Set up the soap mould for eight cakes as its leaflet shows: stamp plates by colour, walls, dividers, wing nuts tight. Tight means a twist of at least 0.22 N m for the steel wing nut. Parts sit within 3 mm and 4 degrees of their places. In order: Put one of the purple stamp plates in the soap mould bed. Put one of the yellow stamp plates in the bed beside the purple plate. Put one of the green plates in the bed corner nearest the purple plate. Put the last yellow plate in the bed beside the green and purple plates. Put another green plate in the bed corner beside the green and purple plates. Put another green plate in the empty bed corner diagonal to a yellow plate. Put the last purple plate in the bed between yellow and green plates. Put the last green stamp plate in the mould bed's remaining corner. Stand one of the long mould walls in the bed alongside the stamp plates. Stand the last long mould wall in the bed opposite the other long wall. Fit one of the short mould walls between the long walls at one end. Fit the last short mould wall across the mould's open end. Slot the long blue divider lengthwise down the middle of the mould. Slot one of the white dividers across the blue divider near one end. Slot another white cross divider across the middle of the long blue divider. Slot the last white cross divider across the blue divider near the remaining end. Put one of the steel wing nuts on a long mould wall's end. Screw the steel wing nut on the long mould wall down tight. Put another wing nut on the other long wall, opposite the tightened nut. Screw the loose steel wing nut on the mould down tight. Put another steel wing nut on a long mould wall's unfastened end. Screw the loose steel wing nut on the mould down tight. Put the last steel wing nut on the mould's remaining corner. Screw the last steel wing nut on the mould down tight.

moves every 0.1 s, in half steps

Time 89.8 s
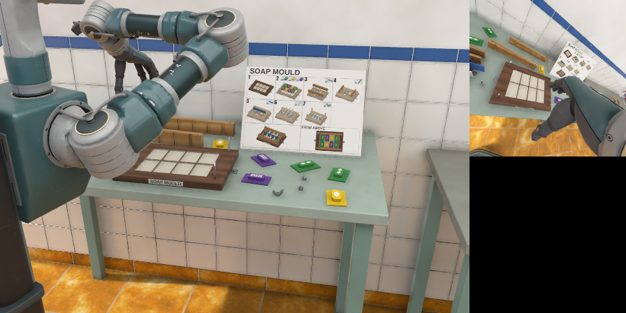C525 R432589553501600500554500584096t515488623i521606624m504606625r487607622l472604602e493543496

R496500499
hold
Ri501500500r500489501l500498501
Ri502500500m501500500r500458494l502476507
Ri502500500m502500500r502437467l506446496
Rm502500500r503449447l507439468
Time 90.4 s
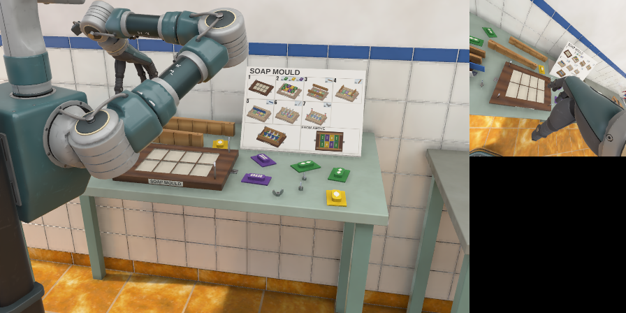C525 R432589553500600500554500584096t515488623i523605624m505606625r488563614l474577609e493543496

Rr502476456l505461455
Rl501489465
Rr500500496l500501484
Ri501498501r500501496
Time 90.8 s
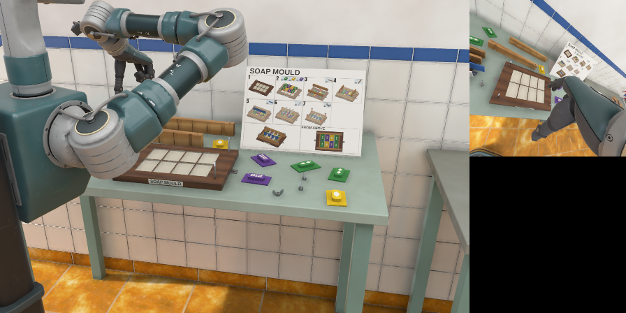C525 R432589553500600500554500584096t515488623i523606624m506606625r490539570l478539563e493543496

R498492500t500506501i500491501m500494500r500501496l501500497
R500480500t500511501i500486501m500488500
R520470503500498500500t500511501i500488500m500488500
R549470508500496500500t500512500i500490500m500488500l500500499
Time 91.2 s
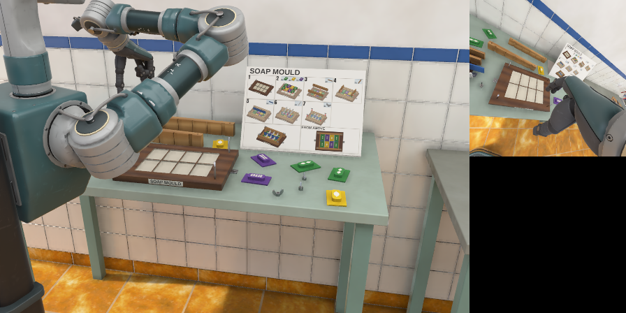C525 R433586554501600500553500585081t515498624i523592626m506596625r490540566l479539560e494542495

R584478516500494500500t500513500i500489500m500488500
R608490521500490500500t500513500i500489500m500488500
R622496523502490500500t500513500i500490500m500488500
R624498525502490498500t500506500i500498500m500498500
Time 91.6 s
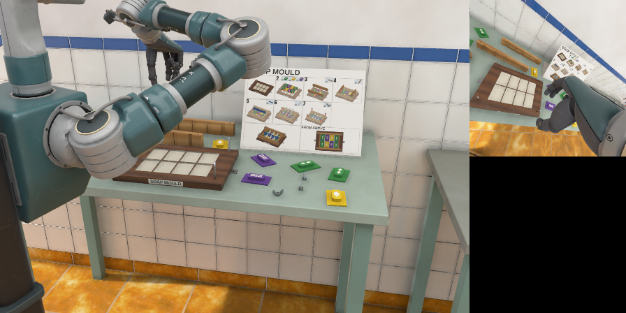C525 R455583558500600500548500588052t515513624i523579626m506581625r490540566l479539560e506547483

R622500525502490498500t501519497i499492499m500492498r500501498l500500498
R619500526500490498500t500501500i500498500m500496500r500501500l501500500
R620506524500490500500t500506499i500494499m500495499
R618516524502490500500t499494501i501502500m500500501r500500501l500500501
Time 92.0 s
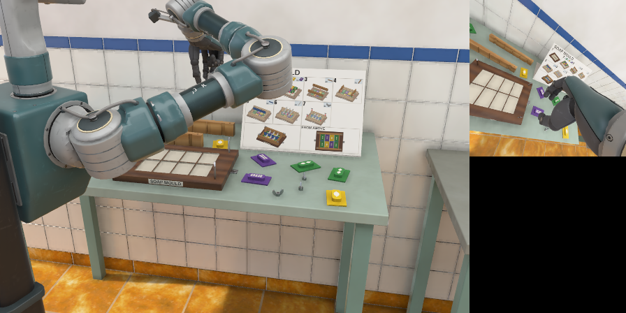C525 R481583563500600499541501591038t515521624i523574625m506575625r490541566l479539559e515555473

R616532524502490498500
R610548523502492498500t500496501
R596568518502492498500
R582586516502494498500
